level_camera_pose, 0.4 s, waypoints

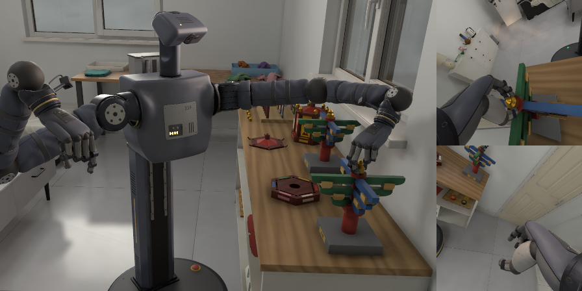R -309 362 815, 0 100 -1, 94 0 -34, 29, tips 15 16 125, 15 77 126, 7 43 74, -10 40 66, -22 39 59. L 429 441 1037, 1 100 0, 84 -1 55, 26, tips 16 -27 124, 25 -67 125, 7 -67 126, -10 -43 56, -22 -41 51. Base. Camera 694, 1 35 94, 100 -3 0
R423591454500600499594500466029t500500500i500500500m500500500r500500500l500500500 L607610509501600500584499555026t500500500i500500500m500500500r500500500l500500500 B500500500

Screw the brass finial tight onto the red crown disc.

R423590454l500500499 L607610509500600501516500599037t500506500i499494500m500494500r500501504l500501503
